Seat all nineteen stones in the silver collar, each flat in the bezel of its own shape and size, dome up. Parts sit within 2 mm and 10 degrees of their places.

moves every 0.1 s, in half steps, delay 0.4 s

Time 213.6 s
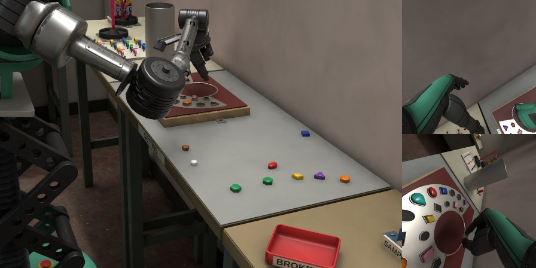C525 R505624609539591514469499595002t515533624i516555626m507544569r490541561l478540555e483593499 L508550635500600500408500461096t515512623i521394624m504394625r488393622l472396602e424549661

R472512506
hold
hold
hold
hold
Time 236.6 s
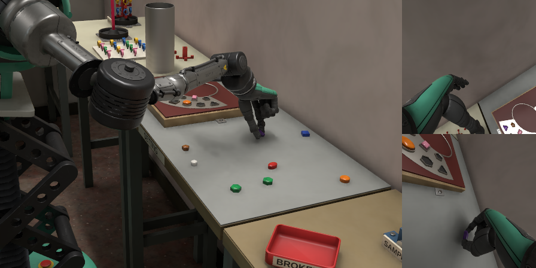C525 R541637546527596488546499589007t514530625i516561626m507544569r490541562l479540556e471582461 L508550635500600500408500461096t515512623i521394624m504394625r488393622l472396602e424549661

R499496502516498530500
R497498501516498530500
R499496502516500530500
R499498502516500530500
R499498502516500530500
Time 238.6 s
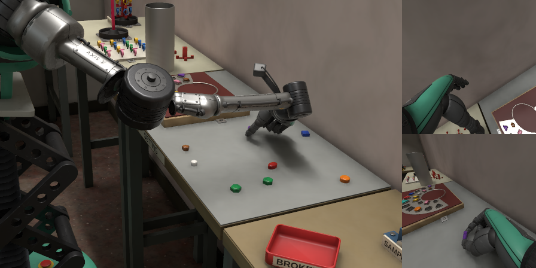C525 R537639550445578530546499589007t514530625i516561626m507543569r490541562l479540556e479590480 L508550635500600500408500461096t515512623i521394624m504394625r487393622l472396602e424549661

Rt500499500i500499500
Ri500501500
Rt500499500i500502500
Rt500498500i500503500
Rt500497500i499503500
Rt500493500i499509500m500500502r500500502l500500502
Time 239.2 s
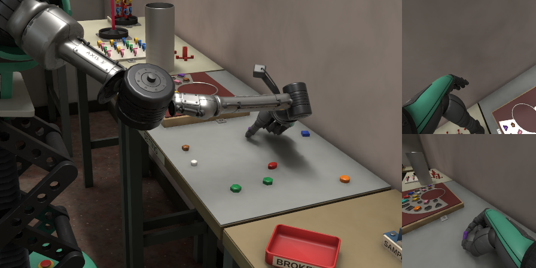C525 R537639550445578530546499589008t514529625i516561626m507543569r490541562l479540556e479590480 L508550635500600500408500461096t515512623i521394624m504394625r488393622l472396602e424549661

Rt501495500
Rt501498499i500505499m500499503
Rm499500502r500500502l500500502
Rt500501500m499500502
Rm500501502r500500502
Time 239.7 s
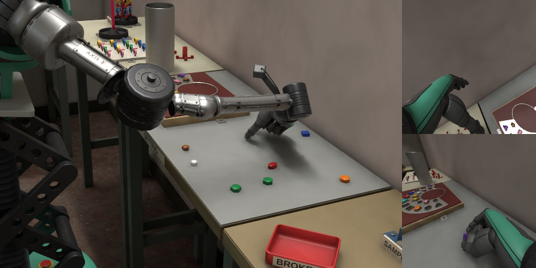C525 R537639550445578530546499589014t514525625i515565626m507543569r490541562l479540556e479590480 L508550635500600500408500461096t515512623i521394624m504394625r488393622l472396602e424549661

hold
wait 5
R500494500
R498488499
R498476499e504486491
R498466499e503482486
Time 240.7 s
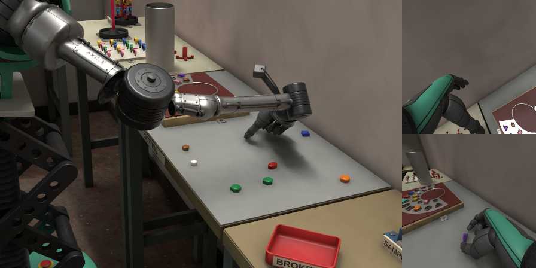C525 R537639550445578530546499589018t515524625i515570625m507544574r490541566l478540559e479590480 L508550635500600500408500461096t515512623i521394624m504394625r487393622l472396602e424549661

R500466500
R500480500
hold
hold
hold
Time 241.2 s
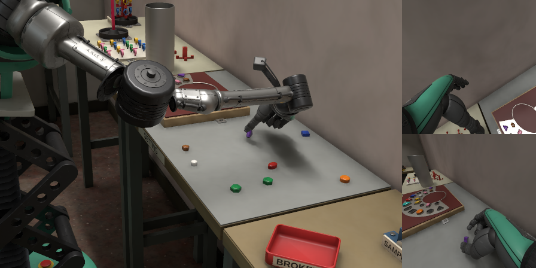C525 R537634550445578530546499589018t515524625i515570625m507544574r490541566l478540559e479588478 L508550635500600500408500461096t515512623i521394624m504394625r488393622l472396602e424549661

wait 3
R497500501498498495500t500499500i500501500
R496498500494498487500
R493498502489500479500
R490496503487500473500
R489496506486500471500
R489496506484500470500
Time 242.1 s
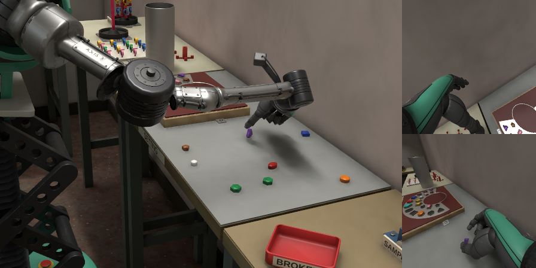C525 R537632550445578530546499589018t515524625i515570625m507544574r490541566l478540559e479587477 L508550635500600500408500461096t515512623i521394624m504394625r487393622l472396602e424549661

R490498505484500470500
R490498505484500470500
R490498505485500468500
R490498505485498468500
R490498505484498470500
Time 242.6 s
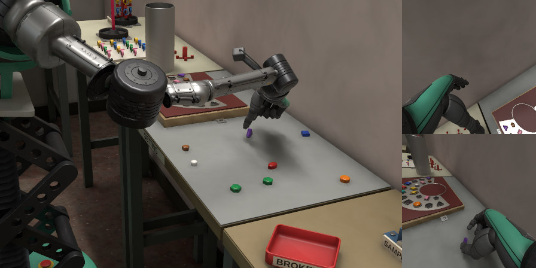C525 R536632550465592519545499589020t515523625i515571625m507544574r490541566l478540559e476585469 L508550635500600500408500461096t515512623i521394624m504394625r488393622l472396602e424549661

R489498506484500470500
R490498505485500468500
R488500504486500469500
R488502504486498469500
R490502505484498470500
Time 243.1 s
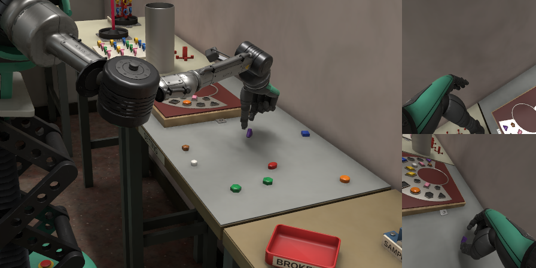C525 R534633551491599505543499590020t515523625i515571625m507544574r490541566l478540559e474581463 L508550635500600500408500461096t515512623i521394624m504394625r488393622l472396602e424549661

R490502505485500468500
R490502505485500468500
R490504505485500468500
R491502505485500468500
R490502505486498469500
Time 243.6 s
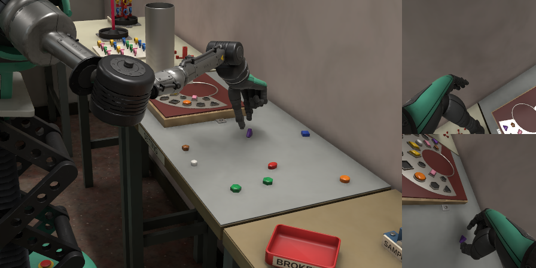C525 R533633552518598493542499591020t515523625i515571625m507544574r490541566l478540559e472580460 L508550635500600500408500461096t515512623i521394624m504394625r488393622l472396602e424549661

R490504503486498469500
R490506503486500471500e500510506
R492506503486500471500
R494506504488500476500
R495508502492500482500
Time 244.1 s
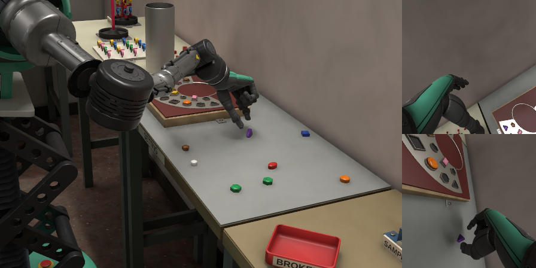C525 R532633552542589482542499591020t515523625i515571625m507544574r490541566l478540559e471582460 L508550635500600500408500461096t515512623i521394624m504394625r487393622l472396602e424549661

R497504501
hold
hold
hold
hold
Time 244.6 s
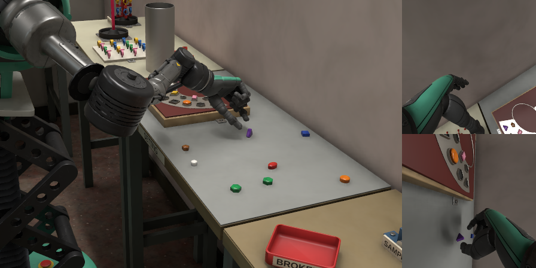C525 R530634553563573473541499591020t515523625i515571625m507544574r490541566l478540559e470585462 L508550635500600500408500461096t515512623i521394624m504394625r487393622l472396602e424549661

hold
hold
R503502499498500499500
R505508498
R512516496
R515522495
R511516494
R503506497
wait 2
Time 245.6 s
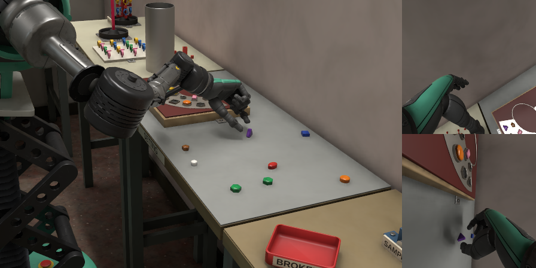C525 R531636552564572472541499591020t515523625i515571625m507544574r490541566l478540559e470586462 L508550635500600500408500461096t515512623i521394624m504394625r487393622l472396602e424549661

R505506498t500506500i500496500
R510510495
R508512497i500496500
R503506499t500505500i500495500
Rt500504500
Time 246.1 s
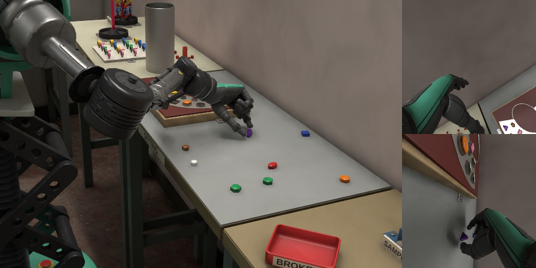C525 R533638552564572472541499591020t515523625i515571625m507544574r490541566l478540559e470587462 L508550635500600500408500461096t515512623i521394624m504394625r487393622l472396602e424549661

R500500500t501504500i500495500
Rt500505500i500495500
Rt500505500i500495500
Rt501502499i500498499
R501498498504500506500t502504498i501496498m500500499r500500499l501500499
